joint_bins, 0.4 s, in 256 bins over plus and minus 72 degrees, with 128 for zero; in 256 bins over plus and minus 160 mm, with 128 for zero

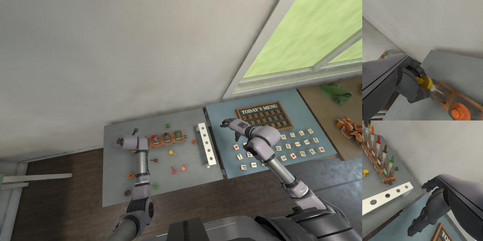R joints -27 42 131 36 -58 1, 350 -330 1092, 0 0 -100, 91 42 0, 96, tips 15 -12 123, 26 105 124, 5 106 125, -16 106 122, -40 102 103. L joints 2 -6 81 -41 -69 72, 454 314 959, 0 -1 -100, -46 -89 1, 30, tips 15 -23 124, 22 -69 125, 5 -67 125, -12 -43 56, -28 -40 51. Torso joints 702. Base. Camera 215 -11 1789, 35 -7 -93, -20 -98 0

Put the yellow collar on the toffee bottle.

128 128 128 128 128 128 255 128 128 128 128 128 128 128 128 128 128 128 128 128 128 128 118 146 147 193 151 31 40 128 128 128 128 128 128 128 128 128 128 128 128 128 128 128 128 128 128 128
